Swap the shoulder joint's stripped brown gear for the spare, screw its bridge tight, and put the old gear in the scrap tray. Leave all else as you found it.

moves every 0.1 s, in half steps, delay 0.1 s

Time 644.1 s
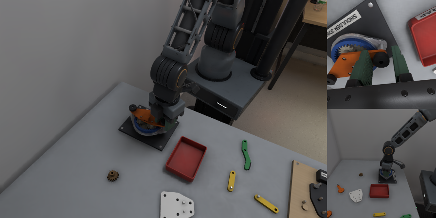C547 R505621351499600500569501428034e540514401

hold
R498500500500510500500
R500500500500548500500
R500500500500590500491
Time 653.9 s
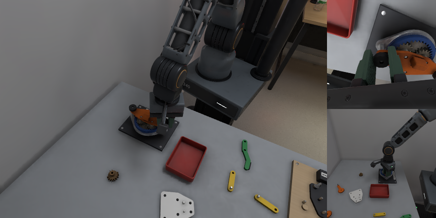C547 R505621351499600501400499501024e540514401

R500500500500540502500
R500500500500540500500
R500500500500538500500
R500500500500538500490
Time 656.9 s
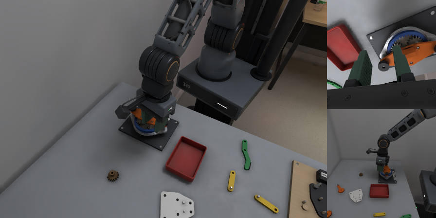C547 R492612339493599492424500565038e536517398

R420504420485496511500
R423520426485496513500
R433542435483496515500
R455560455485496513500
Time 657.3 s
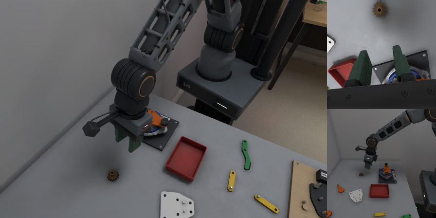C547 R476614323485597482422500563038e528526389

R480564478487496511500
R494544494
R500520500
hold
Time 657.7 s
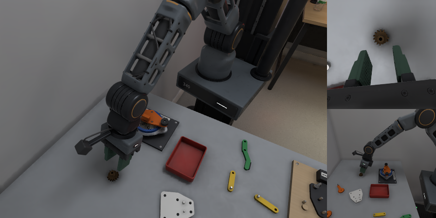C547 R472624318480595475421499561038e525530385

hold
hold
R489510485500500500487
R478522472
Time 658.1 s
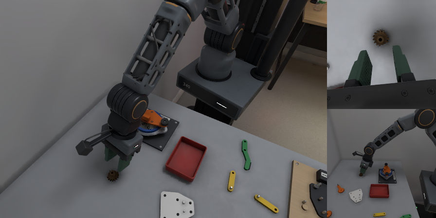C547 R472625319480594474421499561038e525530385

R478528472
R485526483
R491522489
R494522494
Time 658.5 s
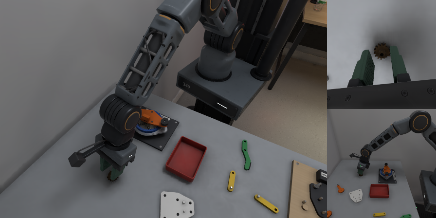C547 R468630314480595475421499561025e521537380

R496514496
hold
R500500500
hold
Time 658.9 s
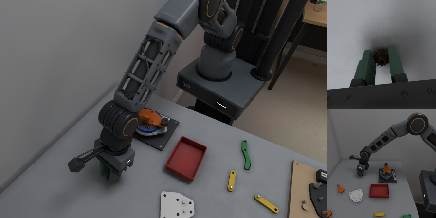C547 R467632313480595474421499561025e520539380

R500498500500500500483
R500500500
R500500500
hold
hold
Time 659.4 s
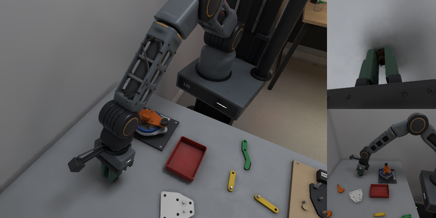C547 R467632313480595475421499561012e520538380

hold
R500494500
R500470500500498500495
R504442500500496500500
R518420503500492500500
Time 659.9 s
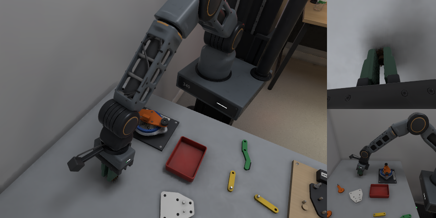C547 R467628313480594474420499560011e522536381

R534412507500488500500
R557422514500486500500
R577442520500486500500
R591466523500486500500
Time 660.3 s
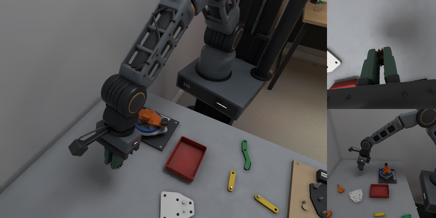C547 R476612315482594472416499554011e531524389

R596484525502488498500
R600496528502488498500
R600500528500490498500
R600500526500490500500
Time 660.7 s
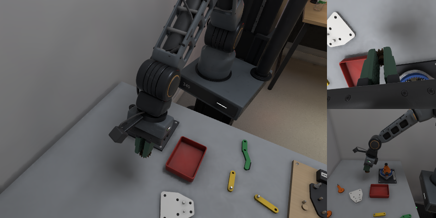C547 R496609320484594471411499546011e541516396

R598502525500488500500
R594520525500488500500
R581538522500488498500
R551554514500490498500
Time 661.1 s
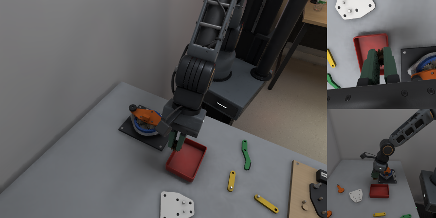C547 R516612325486594470408499539011e548513401

R522554506500492500500
R504538502
R500514500500498500500
hold
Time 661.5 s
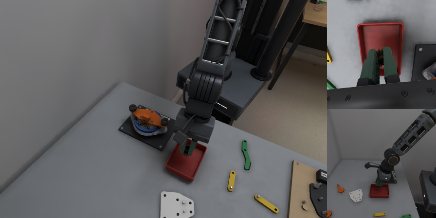C547 R521621326488594469406499534011e547515397

hold
R499522492
R499544484
R499550486
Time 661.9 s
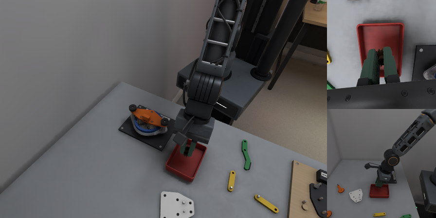C547 R521624326488594469406499534011e546517393

R500540496
R500522502
hold
R500502500
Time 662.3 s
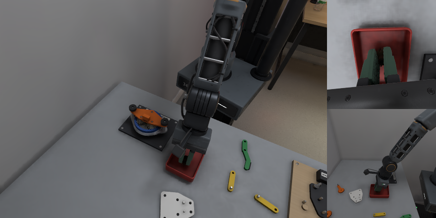C547 R521630324488594469406499534011e545519390

R500500500
hold
R500502500
R500506500
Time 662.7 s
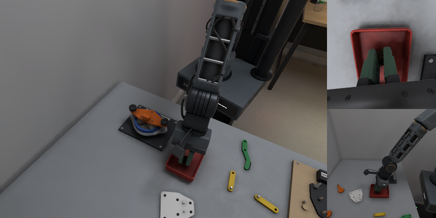C547 R521631324488594469406499534011e545519390

R500510500
R500508500
R500508500
R500500500
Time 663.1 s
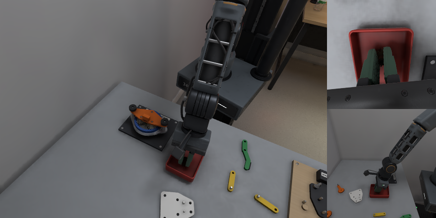C547 R521632324488594469406499534011e545520389

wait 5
R500500500500500500525
hold
hold
hold
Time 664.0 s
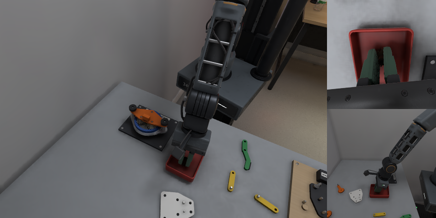C547 R521632324488594469406499534011e545520389

hold
hold
hold
hold
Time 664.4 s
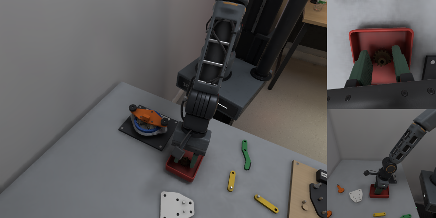C547 R521632324488594469406499534036e545520389

R500492500
R500466500
R500438502
R503418512
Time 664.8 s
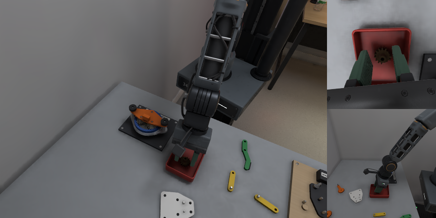C547 R521625324488594469406499534036e546517393

R508408525
R513408537
R517412543
R515426541
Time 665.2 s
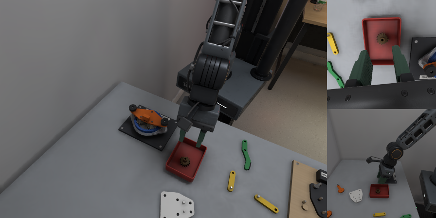C547 R523609330488594469406499534036e550511405

R512444533
R507470519
hold
hold
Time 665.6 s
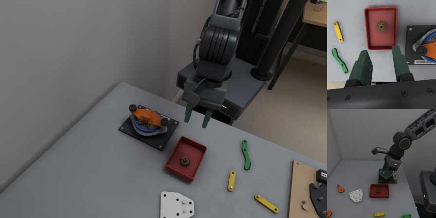C547 R525599336488594469406499534036e555508418

hold
hold
hold
hold
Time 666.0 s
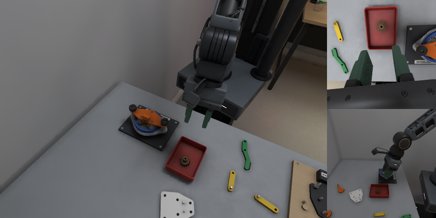C547 R525599336488594469406499534036e555508418

hold
hold
hold
hold
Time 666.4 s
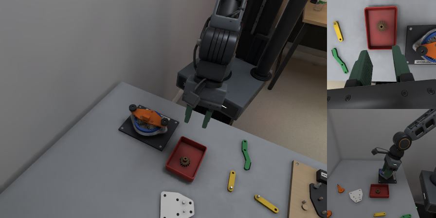C547 R525599336488594469406499534036e555508418

done
